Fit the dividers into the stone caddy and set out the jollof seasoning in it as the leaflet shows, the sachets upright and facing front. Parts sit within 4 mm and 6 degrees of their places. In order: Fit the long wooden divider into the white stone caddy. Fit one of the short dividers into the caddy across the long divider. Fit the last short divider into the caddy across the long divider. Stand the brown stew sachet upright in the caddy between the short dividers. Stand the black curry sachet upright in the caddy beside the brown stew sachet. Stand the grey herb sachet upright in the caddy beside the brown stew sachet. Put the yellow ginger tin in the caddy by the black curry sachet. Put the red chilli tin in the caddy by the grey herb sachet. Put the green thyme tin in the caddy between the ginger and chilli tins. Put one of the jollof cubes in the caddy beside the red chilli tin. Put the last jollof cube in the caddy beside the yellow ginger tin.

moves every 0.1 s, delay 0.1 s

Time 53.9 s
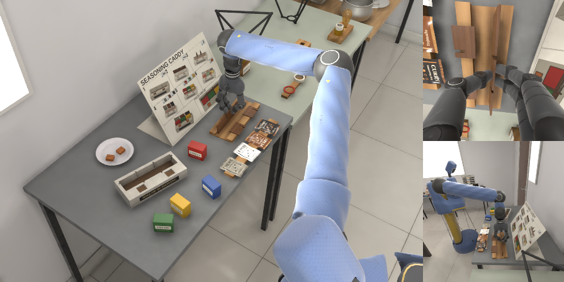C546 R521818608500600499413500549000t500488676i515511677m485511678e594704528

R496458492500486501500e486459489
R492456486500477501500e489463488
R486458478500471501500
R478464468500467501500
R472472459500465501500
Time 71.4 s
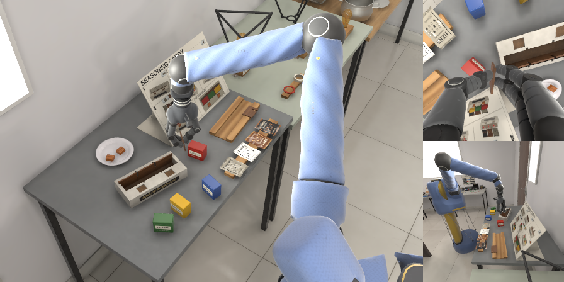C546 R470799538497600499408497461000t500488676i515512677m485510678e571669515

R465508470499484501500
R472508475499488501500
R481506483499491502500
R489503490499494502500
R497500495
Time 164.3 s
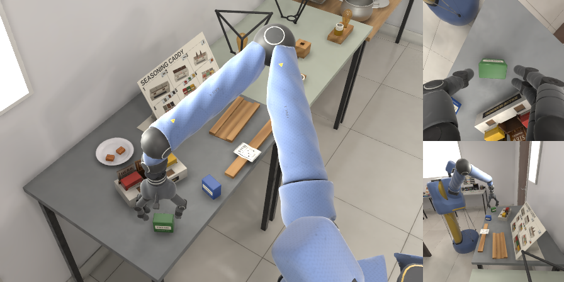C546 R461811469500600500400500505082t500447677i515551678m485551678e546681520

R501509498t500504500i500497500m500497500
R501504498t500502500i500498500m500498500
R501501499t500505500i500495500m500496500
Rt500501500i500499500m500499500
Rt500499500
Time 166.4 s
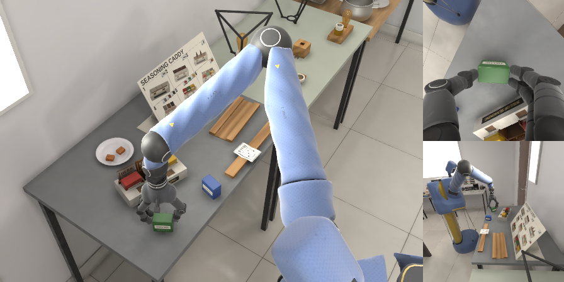C546 R461812469500600500400500504062t500457676i515542678m485542678e547682521

R493465532500485500500e521497501
R490467541501481500500e518498501
R488472545501481500500e512485493
R488475546501481499500e505474486
R487476547501481500500e501480488
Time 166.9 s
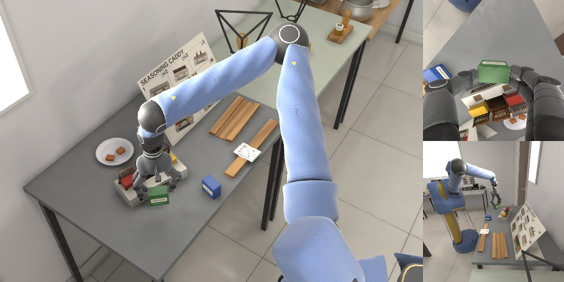C546 R456797487500600499403499478062t500457676i515542678m485542678e556678520

R485487547501481500500e495492495
R484499547502482500500
R485506540502485500500
R488508531501488500500
R492506520501492501500
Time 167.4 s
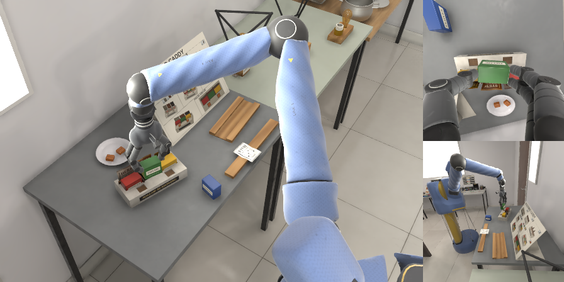C546 R447794514501600499417500444062t500457676i515542678m485542678e551672516

R496503511502495501500
R499501504
hold
hold
R501498499
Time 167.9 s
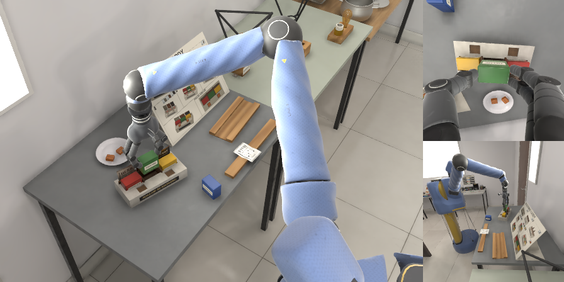C546 R445796519500600500421500439062t500457676i515542678m485542678e550672516

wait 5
R501501500500499501500
R500504501
R500508501500500501500
R500511499
R501512498
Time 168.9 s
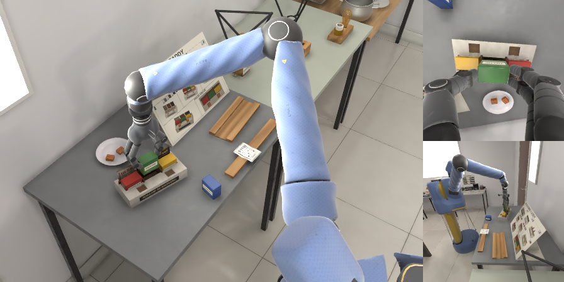C546 R445799520499600500421499438062t500457676i515542678m485542678e550675517

R501510499
R501510499
R501511498
R501511498
R501511499
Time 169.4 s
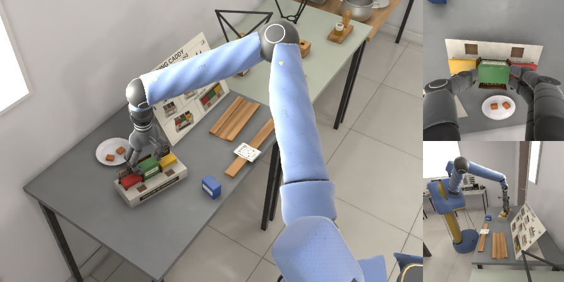C546 R445806520499600500421499438062t500457676i515542678m485542678e548678519

R501506499
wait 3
Rt500511498i500491499m500491499
Rt500504500i500497500m500497500
Rt500499500i500501500m500501500
Rt500498500i500502500m500502500
Rt500497500i500503500m500504500
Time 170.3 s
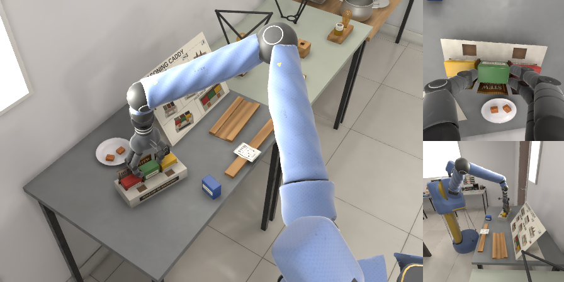C546 R445809520499600500421499438065t500455677i515543678m485543678e548679520

R500499499t500497500i500504500m500504500
Rt500497500m500504500
Rt500497500i500503500m500503500
Ri500503500
Rm500502500
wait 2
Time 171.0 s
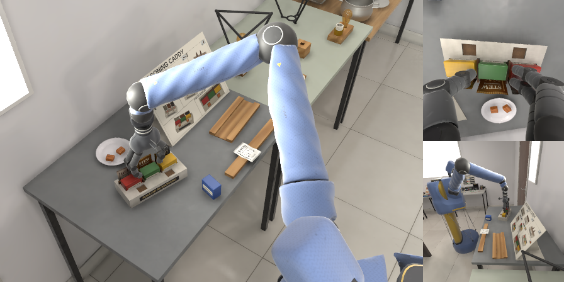C546 R444809520499600500421499438073t500452676i515548678m485547678e548679520

R500487499t500504500i500497500m500496500
R498475501500502500500t500512500i500488500m500488500
R488471508500510500500
R477477516500519500500t500512500i500488500m500488500
R465488524500526499500t500505500i500495500m500495500
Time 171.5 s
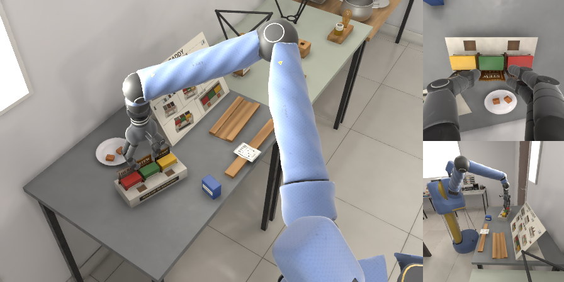C546 R439798524499600500413499451050t500464677i515537678m485536678e544675517

R459499530500529499500t500505500i500495500m500495500
R457508530500530500500i500496500m500496500
R460514528501530501500t500504499i500498499
R462520525501529501500t500501500i500500501m500499500
R464524522501529501500t500506499i500496500m500496499
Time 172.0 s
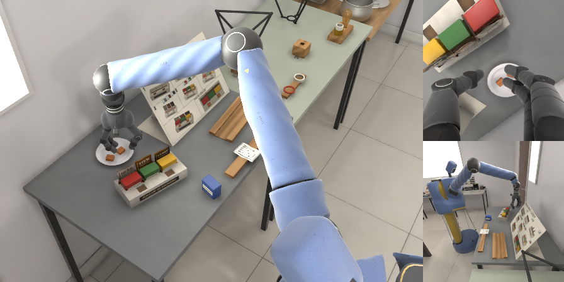C546 R418803538501600499400501501039t500469676i515531677m485531678e523679514

R470524518501525501500t500499501i500499501m500499500
R476520514501520501500i500498500
R483513510501514502500
R490507506501509502500t500499500m500501500
R496502503501505501500
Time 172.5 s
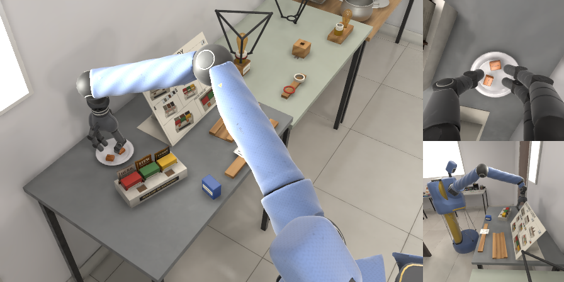C546 R403815547501600499408501539038t500469677i515530678m485529678e504691511

hold
hold
hold
hold
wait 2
R502503498
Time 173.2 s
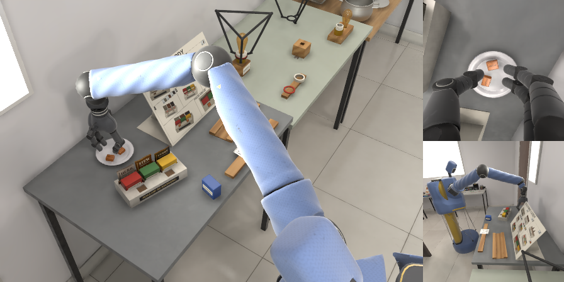C546 R402816548500600500409500541039t500469677i515530678m485530678e503693511

R502508498500501501500
R502511499
R502512499t500503500i500497500m500497500
R501513498t500503499i500498499m500498499
R501513498t500502500i500498500m500497500
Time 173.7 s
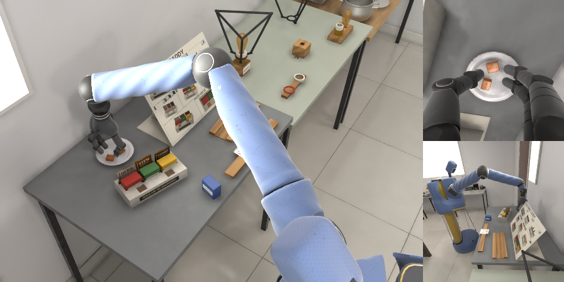C546 R403822547500600500409500542036t500470677i515529678m485529678e503696513

R503507498t500503500i500498500m500499500
R505501498t500500501i500499500
R506499498t500503500i500498500m500499500
R505498499t500499500i500500501
R502498499i500500501
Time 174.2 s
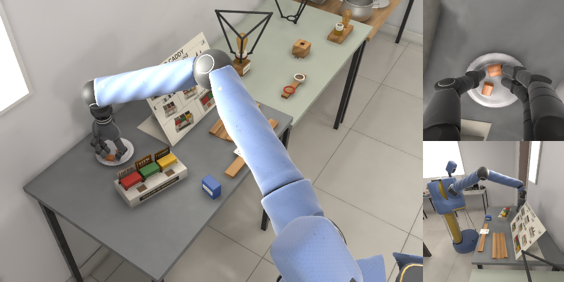C546 R404825547499600500409500542031t500473677i515526678m485527678e505697514

R499499499i500501500
Rt500501500i500498500m500498501
Rt500504499i500496499m500499500
R501498499t500504500m500498500
Rt500505500i500494500m500495500
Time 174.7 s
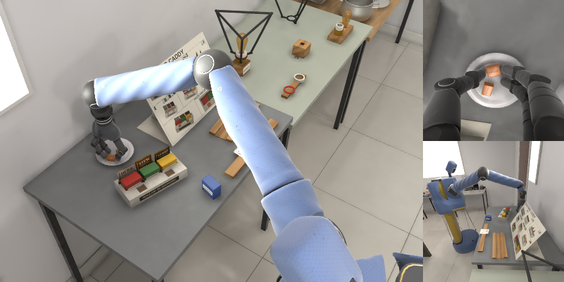C546 R404826547499600500409500542029t500474676i515525678m485526678e504697514

Rt500504500
Rt500499500i500501500m500495500
Rt500502499i500498499m500500499
Rt500505498i500495498m500499499
Rt500509498i500493498m500497499
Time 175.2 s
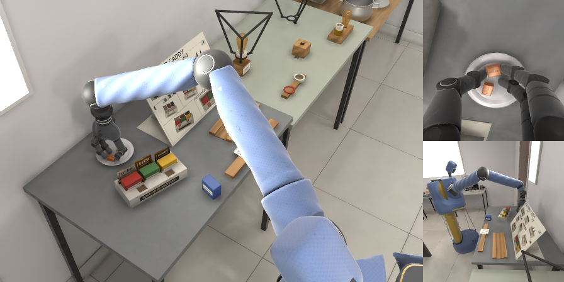C546 R404826547499600500409500542024t500476677i515523678m485521678e504697514

Rt500508498i500493498
Ri500492498m500497499
Ri500491497m500498499
hold
hold
R501488498
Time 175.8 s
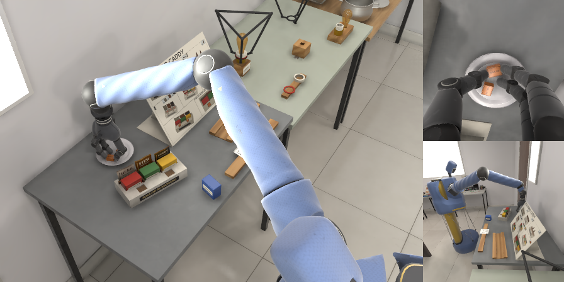C546 R404826547499600500409500542020t500478676i515524678m485517676e504697514

R502479497500499500500
R504478495500491500500
R505482493500482500500
R506480490500473500500
R509478487501466499500
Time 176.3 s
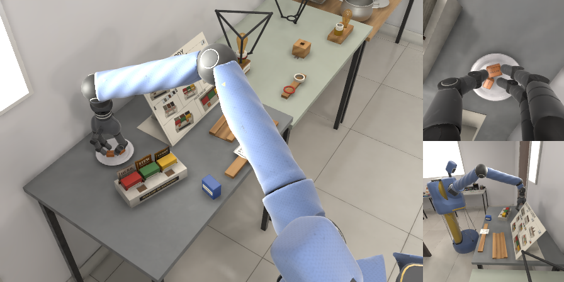C546 R405817545499600499403499523020t500478676i515524678m485517676e507692513

R512477484500463499500
R513478483500462499500
R513479484500462500500
R512480484500463500500
R512479484500463499500
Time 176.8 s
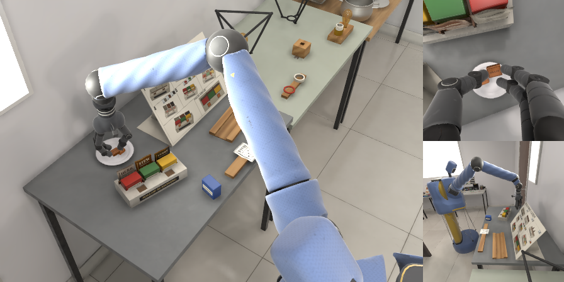C546 R412805536499600500415499447020t500478676i515524678m485517676e515675507

R512478483500462499500
R512478483500462499500
R512479483500463499500e508485492
R513480483500463499500e510490497
R514482482499462499500e512494501
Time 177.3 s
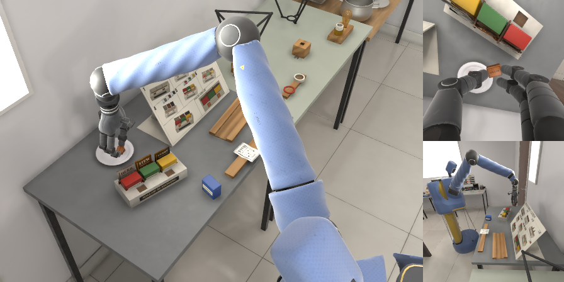C546 R419794528500600500473500404020t500478676i515524678m485517676e522663502

R513484481499462499500e512495501
R514488480500463500500e513497502
R516493477500462500500e513499504
R516499477500462499500e510497501
R515506479500463499500e504495497
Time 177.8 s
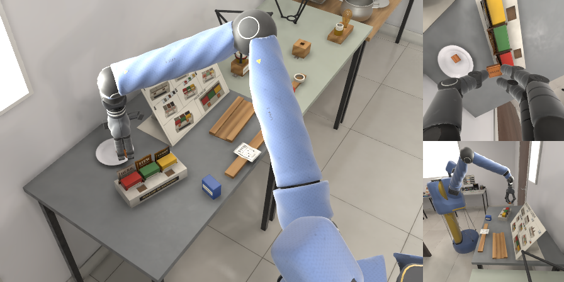C546 R426789518500600500538500408019t500478676i515524678m485517676e530660503

R514512480500463499500e503497499
R514515481500462500500e505508508
R513517483499462500500e505510509
R513518484499462500500e500504503
R511517484500463500500e496500499
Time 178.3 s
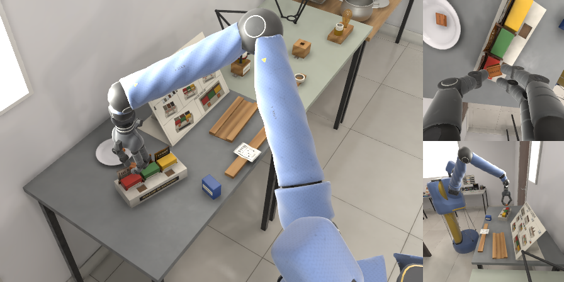C546 R434798508500600500590500457019t500478676i515524678m485517676e534659504

R510517484500463500500e495501499
R511518485500464500500e500513510
R510516487500469500500e502515513
R508513490500475500500e498508506
R506508492500482500500e496503501
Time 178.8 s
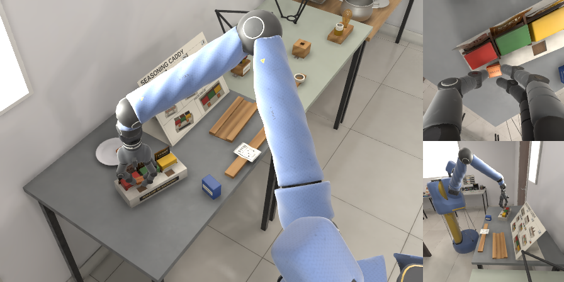C546 R439808501500600500598500522019t500478676i515524678m485517676e533661505

R504504494500489500500
R502501497499495500500
hold
R501498499
hold
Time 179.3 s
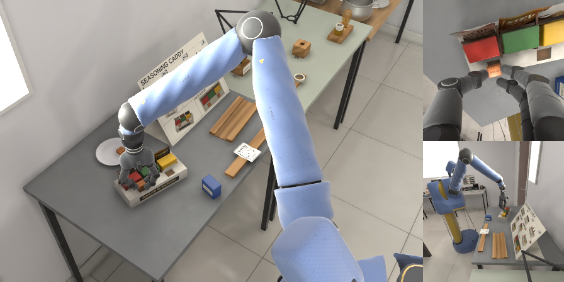C546 R440810499500600499593500536019t500478676i515524678m485517676e533661505

hold
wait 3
R501499499501500500500
hold
hold
R499503500498501497500
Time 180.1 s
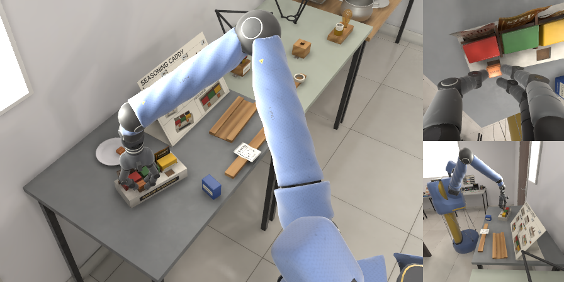C546 R440810499500600500593500536019t500478676i515524678m485517676e533661505

R499507502496502494500
R498508503494502493500
R499506502493501493500
R500503500495500496500
R501502499
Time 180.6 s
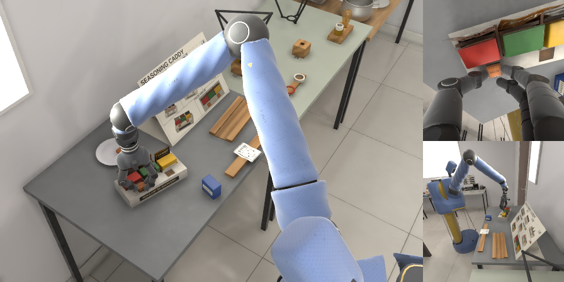C546 R439814500510599492594493534019t500478676i515524678m485517676e524664504

R501500500
R501501500502500501500
R501501498507500504500
R503501497511500508500t500505499i500489497
R503500497508500506500
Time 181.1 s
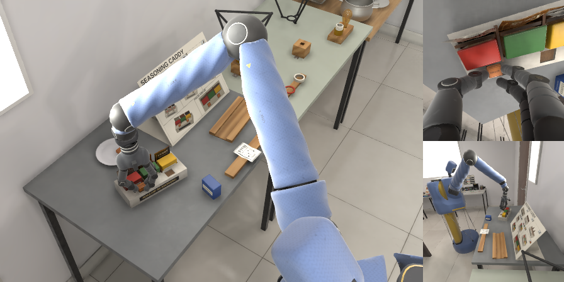C546 R439815500508599494594494534019t500479676i515524678m485517676e525664504

hold
hold
Rt500504499i500492498
Rt500501500i500497499
Rt500499500i500501500m500501500
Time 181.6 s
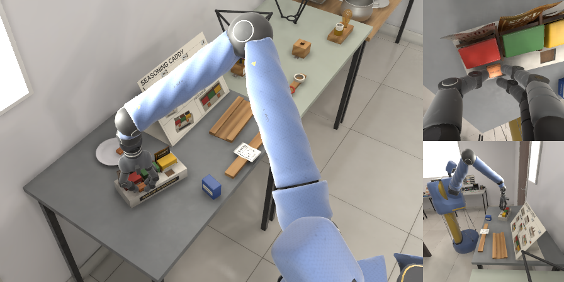C546 R439815500503600501594497534019t500479676i515524679m485517676e528663505

Rt500497500i500502500m500502500
Rt500496500i500502499m500504500
Rt500494500i500503499m500505500
hold
R501499498t500494501i500501500
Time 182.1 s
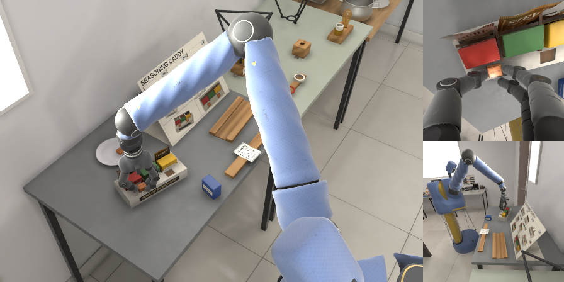C546 R439815500503600501594497534024t500477675i515527678m485520676e528663505

hold
Rt500495501
hold
Rt500496502
hold
R501497499
R501488499
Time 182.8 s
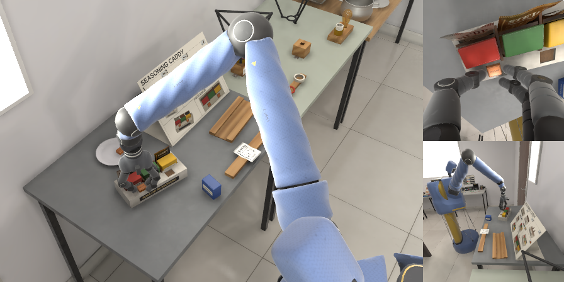C546 R440815500503600501594497534030t500473676i515529678m485523676e528663505

R500477499500502500500t500494501i500502500m500504501
R499471501500509500500t500498499m500506501
R498471506500517500500t500499499
R493473515500526500500m500504501
R489475523500532500500
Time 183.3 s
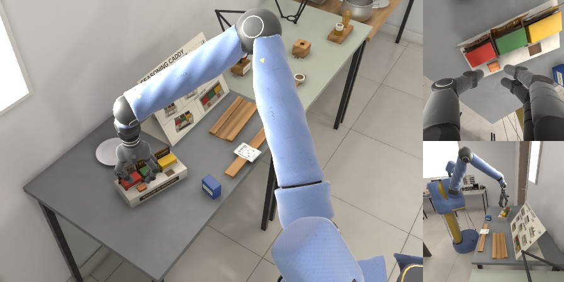C546 R438801504503600500600497508038t500468676i515530678m485528677e533659504

R486481528500534500500m500502501
R484487530501535501500
R484493532501535501500
R484496533501535500500
R485501533501535500500
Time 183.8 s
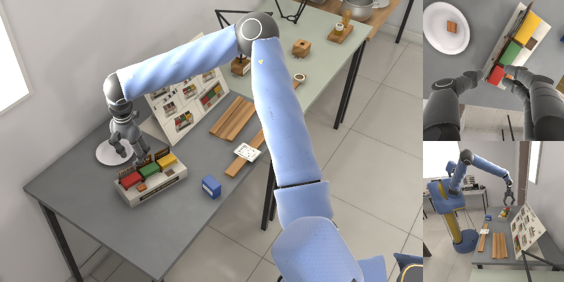C546 R430796520502600499586498450039t500468676i515530678m485530678e532663506

R485505533501535501500
R485510531501535501500
R486515530502535501500
R487518528502535501500
R489520527501535501500
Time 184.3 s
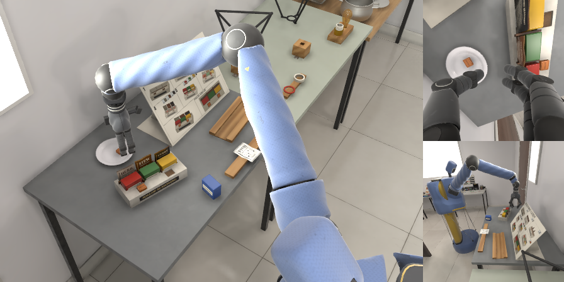C546 R421802538501600499534498406039t500468676i515530678m485530678e523674511

R489521526501534501500
R489520524502532501500
R491517520502527500500
R494513515501522500500
R496508510501515501500
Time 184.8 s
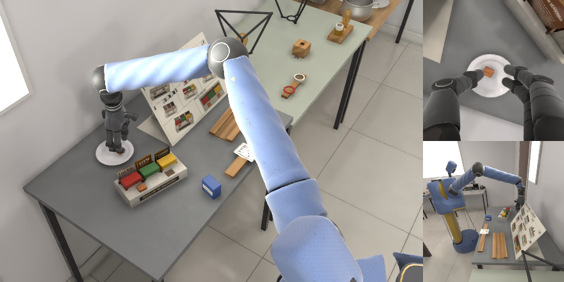C546 R414814552501600499471500404039t500468676i515530678m485530678e513689515

R498505506501509501500
R499501502501505501500
hold
hold
hold
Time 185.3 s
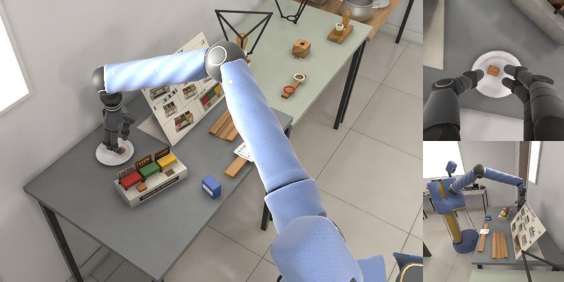C546 R413816554500600500463500407039t500468676i515530678m485530678e513691515

R501498499
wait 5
R500503499
R500508499
R500510498
R500510498500499500500
